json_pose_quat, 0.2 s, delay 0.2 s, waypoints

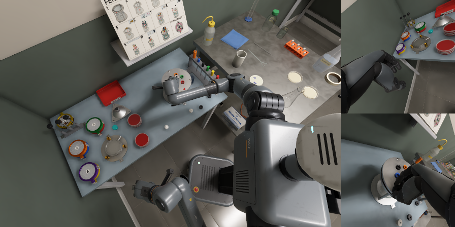R 463 -440 185, 1 0 -100, -1 -100 0, 17, tips 17 29 123, 25 62 124, 6 64 123, -13 42 57. L 476 133 245, 1 1 -100, -100 -3 -1, 37, tips 17 -20 124, 26 -73 125, 6 -73 125, -13 -40 66. Base. Camera 355 91 1043, 9 -39 -92, -98 -18 -2
{"right": {"position": [0.463, -0.440, 0.185], "rotation": [0.000, -1.000, 0.005, -0.003], "gripper": 0.017, "thumb": [0.017, 0.029, 0.123], "index": [0.025, 0.062, 0.124], "middle": [0.006, 0.064, 0.123], "ring": [-0.013, 0.042, 0.057]}, "left": {"position": [0.476, 0.133, 0.245], "rotation": [0.007, -0.718, 0.696, 0.002], "gripper": 0.037, "thumb": [0.017, -0.020, 0.124], "index": [0.026, -0.073, 0.125], "middle": [0.006, -0.073, 0.125], "ring": [-0.013, -0.040, 0.066]}, "base": [0.000, 0.000, 0.000]}

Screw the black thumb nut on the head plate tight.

{"right": {"position": [0.464, -0.442, 0.185], "rotation": [0.000, -1.000, -0.017, -0.002], "thumb": [0.017, 0.027, 0.123], "index": [0.025, 0.063, 0.124], "middle": [0.006, 0.065, 0.123]}, "left": {"position": [0.475, 0.132, 0.244], "rotation": [0.005, -0.719, 0.695, 0.003], "index": [0.026, -0.074, 0.125], "ring": [-0.013, -0.040, 0.067]}}
